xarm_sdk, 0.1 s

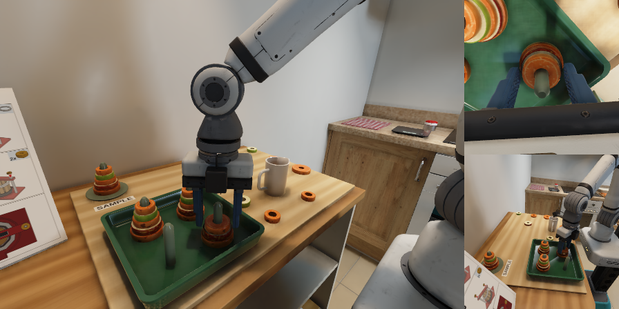R 381 291 59, -1 0 -100, -68 -73 1, 54. Base. Camera 120 501 306, 69 -63 -34, -66 -75 4
arm.set_servo_cartesian([380.8, 291.5, 58.7, 179.7, 0.2, -42.7])
arm.set_gripper_position(419)
base.move(0.0, 0.0, 0.0)

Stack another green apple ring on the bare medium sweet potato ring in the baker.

arm.set_servo_cartesian([385.4, 282.8, 81.7, 179.7, 0.2, -44.0])
arm.set_gripper_position(388)
base.move(-0.2, 0.0, 0.0)
